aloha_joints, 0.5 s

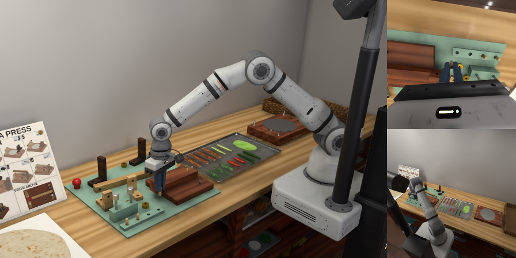R joints -56 45 84 0 51 45, 403 518 98, 0 0 -100, -20 98 0, 9. Torso joints 560. Base. Camera -606 1355 890, 66 -64 -40, -69 -73 4
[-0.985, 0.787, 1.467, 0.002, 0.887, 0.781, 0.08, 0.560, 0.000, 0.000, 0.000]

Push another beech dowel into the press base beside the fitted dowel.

[-0.795, 0.574, 1.798, -0.002, 0.773, 0.593, 0.00, 0.560, 0.000, 0.000, 0.000]
